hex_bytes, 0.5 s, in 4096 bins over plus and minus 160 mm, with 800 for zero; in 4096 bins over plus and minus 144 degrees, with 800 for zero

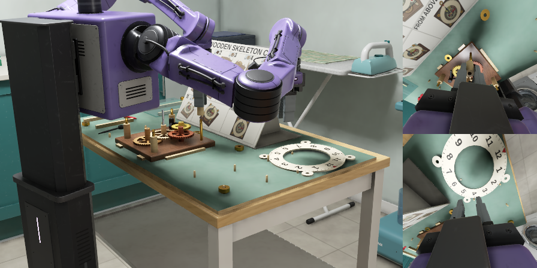R 215 370 1330, 0 100 0, 24 0 -97, 30. L -11 358 1455, 0 100 0, -27 0 -96, 19. Base. Camera 501, -1 30 95, 100 2 0

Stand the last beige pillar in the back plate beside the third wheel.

800800800800800800AEB80380081D800800800FFF800800800
